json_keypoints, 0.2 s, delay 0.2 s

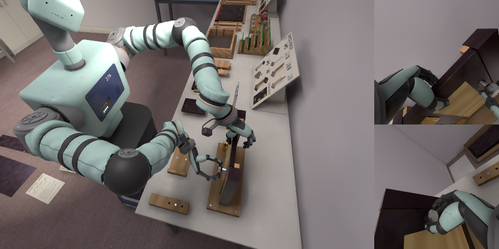R 522 -139 219, 100 1 -2, -1 -72 -69, 33, tips 13 16 104, 20 62 105, 5 62 105. L 570 -61 278, 0 0 -100, -100 0 0, 37, tips 13 -14 105, 18 -63 105, 4 -64 105. Base. Camera 516 -396 795, -20 58 -79, 96 26 -6
{"right": {"points": [401.6, -140.6, 221.1, 521.7, -120.4, 237.0, 521.4, -158.5, 200.4], "thumb": [12.5, 16.3, 104.3], "index": [20.0, 61.9, 105.1], "middle": [4.8, 61.6, 105.2]}, "left": {"points": [570.5, -61.1, 398.4, 542.0, -61.0, 278.4, 598.8, -61.0, 278.4], "thumb": [12.7, -14.3, 104.6], "index": [17.7, -63.5, 105.0], "middle": [3.5, -64.0, 105.2]}, "base": [0.0, 0.0, 0.000]}

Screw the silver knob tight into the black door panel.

{"right": {"points": [402.0, -139.2, 219.8, 521.8, -116.7, 214.3, 522.1, -160.8, 219.8], "thumb": [12.6, 21.3, 104.3], "index": [20.0, 58.0, 105.1], "middle": [5.8, 56.6, 105.2]}, "left": {"points": [573.1, -60.4, 398.4, 552.3, -60.3, 278.4, 594.2, -60.3, 278.4], "thumb": [13.5, -28.6, 101.8], "index": [17.8, -63.7, 105.0], "middle": [3.5, -63.9, 105.1]}, "base": [0.1, 0.2, 0.000]}
